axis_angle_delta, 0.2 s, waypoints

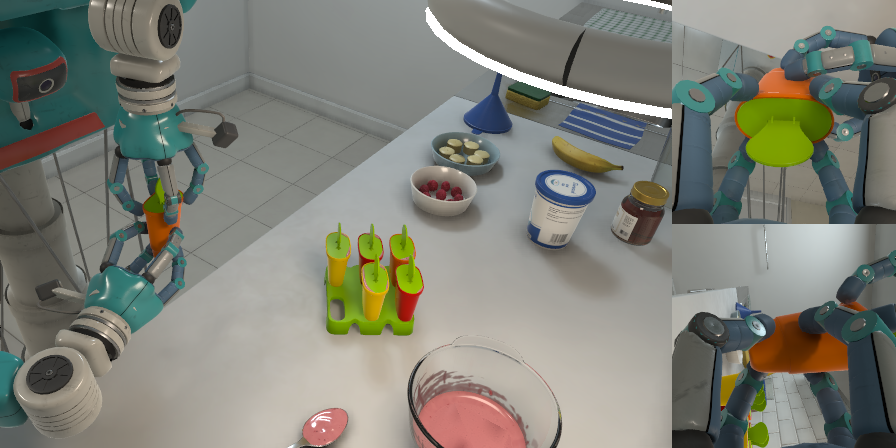R 421 -38 140, -33 93 14, 71 15 69, 29, tips 0 -17 122, 22 0 123, 0 25 123, -18 0 122. L 418 -28 197, 0 0 -100, 90 -43 0, 45, tips 0 31 123, 30 0 123, 0 -27 123, -27 0 123. Camera 889 -396 602, -42 68 -60, 82 56 7

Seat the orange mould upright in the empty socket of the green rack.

right position: 0.0 0.0 0.0; rotation: -0.21 0.88 -0.42 0.2; gripper: 1.4; thumb: 0.0 0.0 -0.3; index: -0.7 0.0 -0.5; middle: 0.0 -1.0 -0.4; ring: 0.4 0.0 -0.4
left position: 0.0 -0.1 0.1; rotation: -0.73 0.68 -0.13 0.2; gripper: 3.0; thumb: 0.0 -1.1 -0.3; index: -1.6 0.1 -0.5; middle: 0.1 1.3 -0.5; ring: 1.2 0.1 -0.5
